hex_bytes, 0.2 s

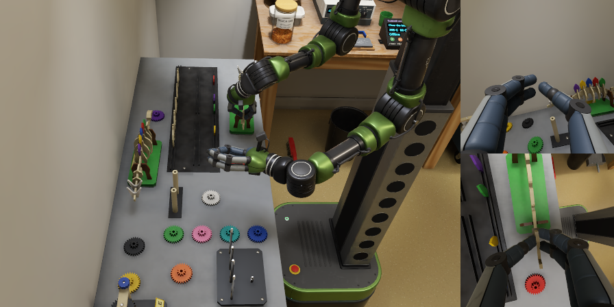R 93 976 1138, 13 93 33, 99 -12 -5, 0, tips 0 -8 145, 12 9 147, -12 8 147. L -4 817 786, -99 -13 2, -2 33 94, 3, tips 0 11 146, 12 -10 147, -12 -9 146. Base. Camera 1945, 4 72 70, 100 -5 0

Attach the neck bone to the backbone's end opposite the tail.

7F97F9828800800800FFF800800800800800800800800800800800800800800800FAF800800800800800800800800800800800800
